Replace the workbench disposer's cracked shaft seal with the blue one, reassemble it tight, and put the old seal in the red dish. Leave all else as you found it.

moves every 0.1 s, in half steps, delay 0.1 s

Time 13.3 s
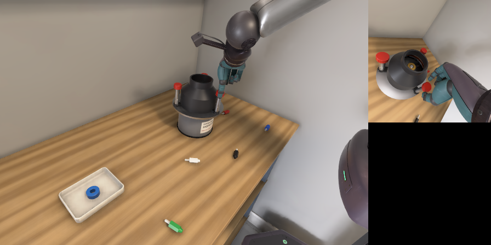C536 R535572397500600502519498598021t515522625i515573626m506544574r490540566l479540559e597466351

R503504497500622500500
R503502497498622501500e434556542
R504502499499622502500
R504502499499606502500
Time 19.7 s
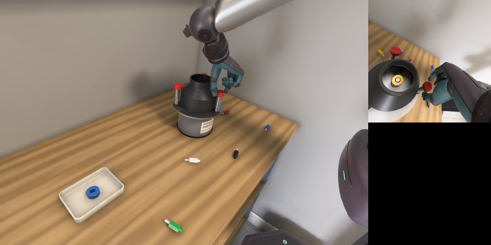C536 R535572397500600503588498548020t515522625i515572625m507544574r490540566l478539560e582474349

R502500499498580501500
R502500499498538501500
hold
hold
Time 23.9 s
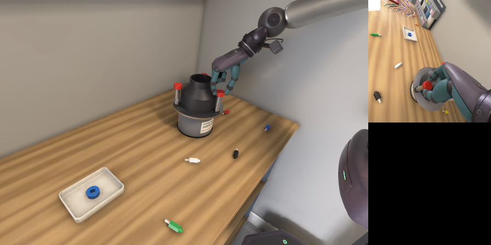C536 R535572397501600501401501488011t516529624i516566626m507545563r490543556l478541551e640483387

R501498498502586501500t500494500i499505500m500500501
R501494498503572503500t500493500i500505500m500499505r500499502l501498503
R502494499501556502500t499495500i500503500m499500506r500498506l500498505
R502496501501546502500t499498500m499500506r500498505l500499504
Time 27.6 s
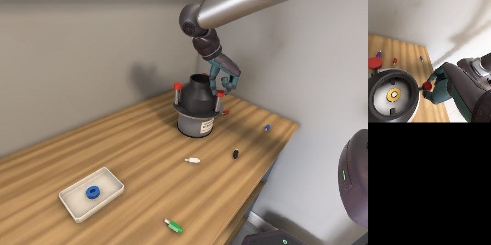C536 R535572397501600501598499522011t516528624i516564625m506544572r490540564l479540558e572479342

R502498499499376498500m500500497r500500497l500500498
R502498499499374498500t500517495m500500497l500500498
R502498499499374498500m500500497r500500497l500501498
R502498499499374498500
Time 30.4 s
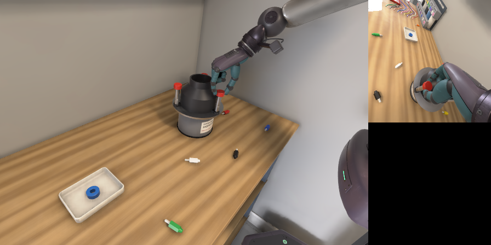C536 R535572397501600502401501485011t515529624i515565625m506545563r490542556l478542550e635477381

R504498499500516500500t500499500i500501500r500499500
R502500499500544500500t500497500i500502500r500499500
R502502499499574498500t500496500i500504500
R502500499500584500500t500494500i500505499m500499503r500499502l500498502
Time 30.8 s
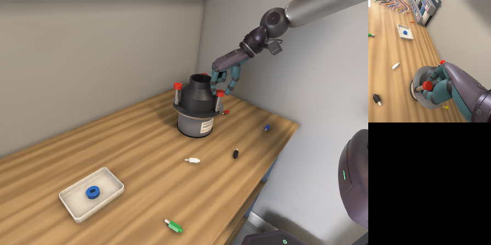C536 R535572397501600502400501501014t515527624i515567626m506545563r490542556l478542550e634474377

R502496499501574502500t500496500i500505499m500500506r500499503l500499503
R502494499501560502500i500503499m500500506r500499507l501498506e439464408
R502496501502550501500i500501500m500500506r500499506l501499503
R502498499502546501500m500499505l501498504e448484427
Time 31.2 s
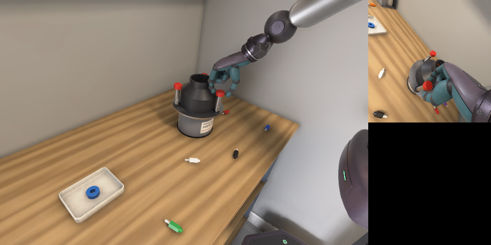C536 R535572397501600501410501544021t514522624i515572625m506545569r490541561l478540555e621463357

R502498499502546501500r500499503l501499503
R502498499500548500500i500499500m500500503r500500502e452494434
R502496499500550500500m500500502r500500502
R502496501501552502500l500500501
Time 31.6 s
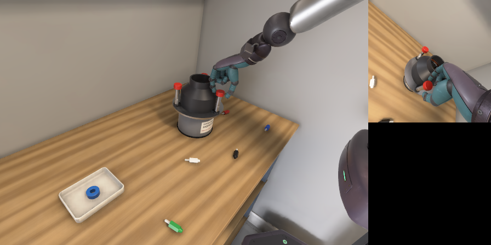C536 R535573397501600501426500567021t514522624i515572625m506544573r490540565l479539558e612461344

R502496499502552501500l500500501
R502498499502554501500
R502498499502572501500e455508470
R502498501501598502500
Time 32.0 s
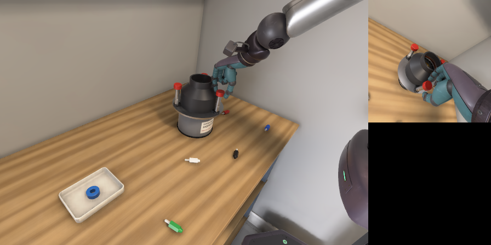C536 R535572397501600501452499588021t514522624i515572625m506543574r490540566l479539559e604461335

R501498502502620501500
R500500500502628501500
R501500498502630501500
R501500498501630502500
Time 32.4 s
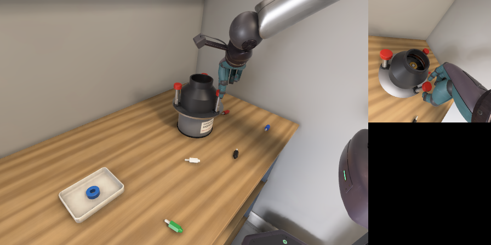C536 R535572397501600502512498599021t514522624i515572625m506543574r490540566l479539559e592465331

R503500497499630502500
R501502498499628502500
R503502497499628502500
R501502498499626502500
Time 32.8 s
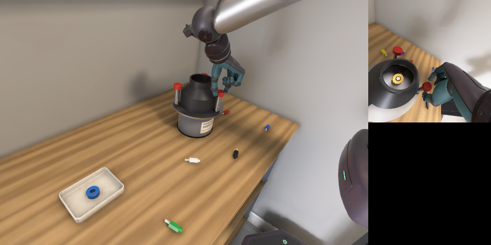C536 R535572397501600503585498553021t514522624i515572625m506543574r490540566l479539559e576474333

R501502498499594502500
R502502499496550501500
hold
hold
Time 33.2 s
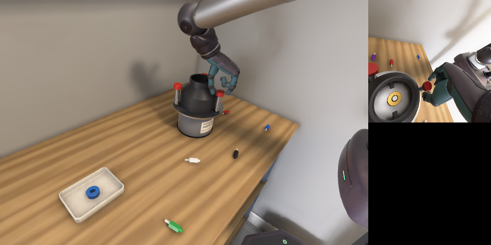C536 R535572397501600502600499505021t514522624i515572625m506543574r490540566l479539559e567483339

hold
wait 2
Rt500509500i500491500
Rt501511500i501489500
R502500501500498500500t501511500i501489500
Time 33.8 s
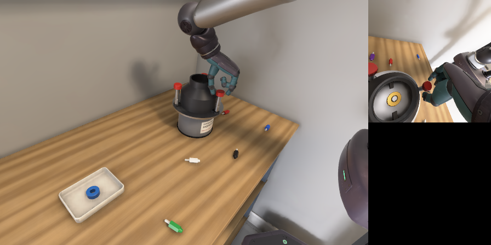C536 R535572397501600501600499504019t515523624i515571625m506543574r490540566l479539559e567483339

R502500501500496500500t501502499i501498499
R502500501500486500500t501508497i501492497m500500497r500501498l500501498e508494500
R502500501500472500500t502514495i502485494r500500497l501500497
R504498501500438500500m500500497
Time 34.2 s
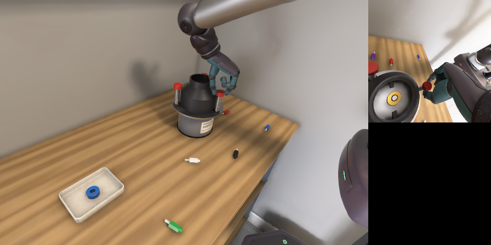C536 R535572397501600501600499507012t515528624i516566625m506544574r490540565l479539559e567483339

R504498501500406500500t501515496i502484495m500500497r500500497l501501498
R502496501500384500500t501516496m500500497r500500497l501500498
R502496501499378498500m500500497l500500498
R502498501499376498500m500500497r500500497l500500498
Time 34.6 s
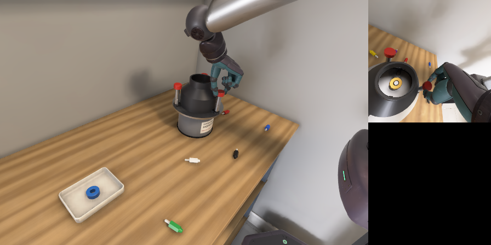C536 R535572397500600501584499554011t515529624i515565625m507544569r490540562l479540556e575476334

R502498501499376498500
R502498499499376498500m500500497r500501497l500501498
R502498499499376498500
R502498499500378500500m500500497r500501498l500501498
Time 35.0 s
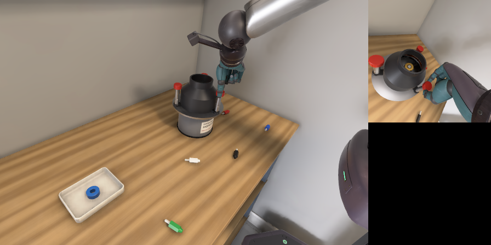C536 R535572397501600501522499597011t515528624i515564625m507544566r490540559l479540553e590466331

R502498499498382501500
R502498499498404501500
R502498499500428500500m500501499r499501499l500501499
R502498499500446500500
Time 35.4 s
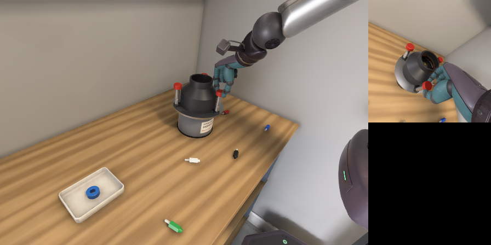C536 R535572397502600501452500588010t515529624i515565625m507544564r490541557l478541551e603461335

R502498499500452500500
R502500501498452501500i503484495r500502499
R502500501498452501500e544502559
R502500501498452501500
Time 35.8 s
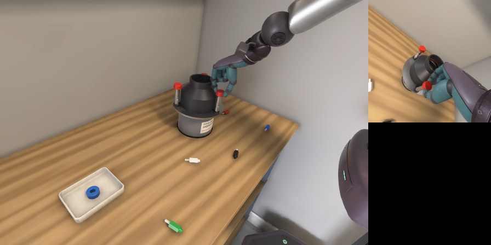C536 R535572397502600501427500568011t515529624i515565625m507545563r490542556l478542551e610461342

R502500499500452500500
R502498499500452500500e551514569
R502498499500454500500
R501500498498444501500e554528581
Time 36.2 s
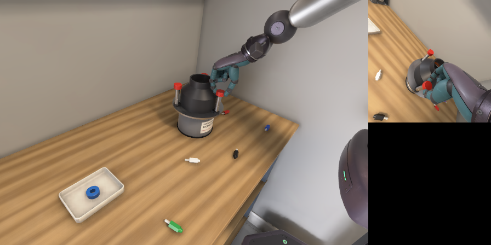C536 R535572397502600502410501544011t515529624i516565625m507545563r490543556l478542551e619462354

R501500498498424501500
R502498499498414501500
R504496501500434500500
R504498499501466502500
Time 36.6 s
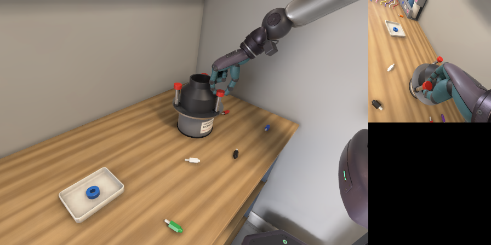C536 R535572397501600501400501504011t515529624i516565625m507545563r490543556l478542551e629469371

hold
R501498498500498500500
R502498499
hold
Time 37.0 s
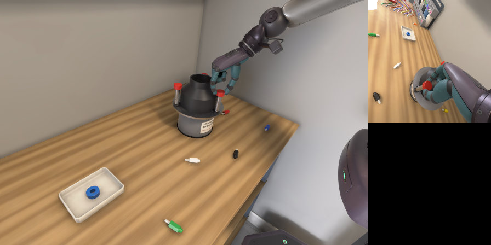C536 R535572397500600502401500489011t515529624i516565625m507545563r490543556l478542551e632473377

Rt500512497i501488497
R502498499500506500500t500504499i500496499
R501498498500516500500t500499500i500501500
R501500498500544500500t500497500i501503500
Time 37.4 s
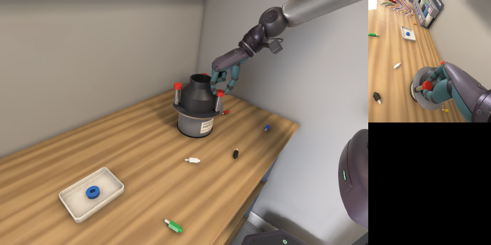C536 R535572397501600501400501491012t515529624i515566625m507545563r490543556l478542551e632473376

R501500498500570500500t500495500i500504500
R501500498502582499500i500503500
R501496498502570501500t500496500m500500501e436458395
R502494499502556501500m500499505r500499502l500499501
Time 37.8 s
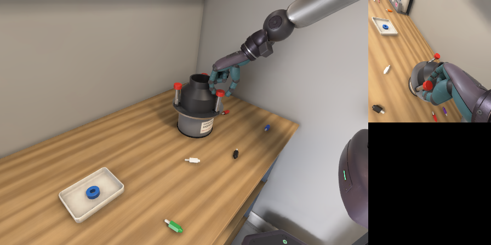C536 R535573397502600501405501531018t515524624i515570625m507545563r490543556l478542551e624465363

R504496501502548501500i500501500m500500506r500498506l501498505e452482428
R502498499502546501500m500500506r500498504l500498504
R502498499501546502500m499500506r500498506l501499506e452492434
R501498498500548500500m499499505r500499505e455496437
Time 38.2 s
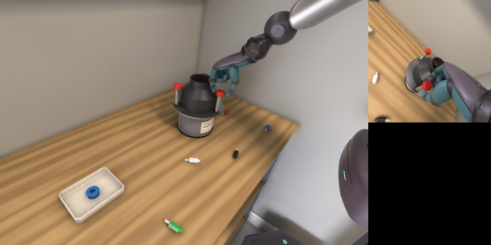C536 R535572397501600502418500558020t515522624i515571625m507544569r490541560l478540555e614461348

R502496499500550500500m500500502r500499505l501500504
R502496499502552499500m500500502r500500502l500500502e460502450
R502496501502552501500r500500501
R502498501502556501500r500500501
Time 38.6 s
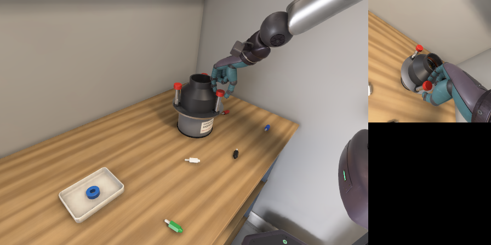C536 R535572397501600501440500580020t515522624i515571625m506544573r490540565l479539559e607461338

R502498501501576502500
R500498500501602502500
R500498500502620501500
R500500500502626501500
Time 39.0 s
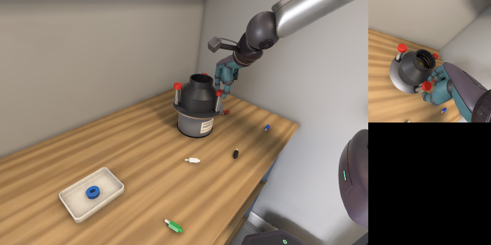C536 R535572397501600501486499599020t515522624i515571625m506543574r490540566l478539559e599463332

R502500499502628501500
R503500497501628502500
R503500497501628502500
R503502497499628502500
